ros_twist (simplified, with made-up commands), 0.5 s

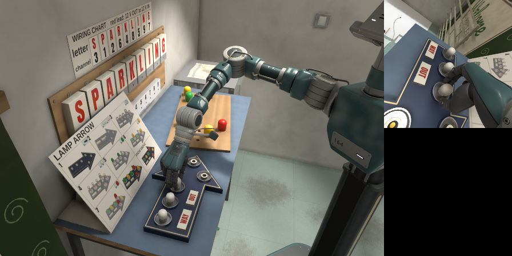R 559 -250 60, 0 0 -100, 79 61 0, 35, tips 15 22 124, 24 72 126, 7 72 125, -10 41 66, -21 39 59. Base. Camera 840 417 758, -37 -75 -55, -90 43 3

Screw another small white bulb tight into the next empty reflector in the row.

twist: {linear: {x: 0.000, y: 0.000, z: -0.002}, angular: {x: 0.00, y: 0.00, z: 1.43}}
gripper: {position: 0.035}
thumb: {thumb_x: 0.000, thumb_y: 0.000, thumb_z: 0.000}
index: {index_x: 0.000, index_y: 0.000, index_z: 0.000}
middle: {middle_x: 0.000, middle_y: 0.000, middle_z: 0.000}
ring: {ring_x: 0.000, ring_y: 0.000, ring_z: 0.000}
little: {little_x: 0.000, little_y: 0.000, little_z: 0.000}
cmd_vel: {linear: {x: 0.000, y: 0.000}, angular: {z: 0.000}}
